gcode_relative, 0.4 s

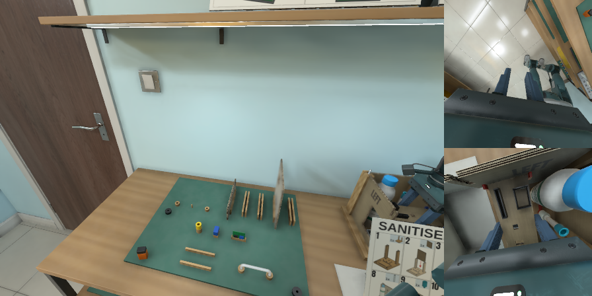R 248 -720 159, 10 14 -99, 82 -57 0, 65. L 308 350 376, 0 0 -100, 0 -100 0, 31. Base. Head -24 30. Camera 112 -37 622, 79 -35 -50, -41 -91 0

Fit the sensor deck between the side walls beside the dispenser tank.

T1 G91 G1 X-0.9 Y0.4 Z0.1 A0.0 B0.0 C0.0 S75.5
